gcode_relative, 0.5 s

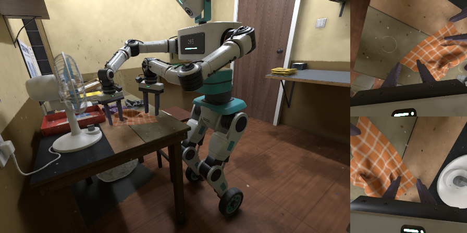R 555 -178 772, -1 0 -100, 97 25 -1, 56. L 376 -74 811, 6 -8 -100, 52 -85 10, 56. Base. Camera 714 744 1134, -47 -79 -38, -84 53 -6

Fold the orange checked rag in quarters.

T1 G91 G1 X2.1 Y0.7 Z-6.1
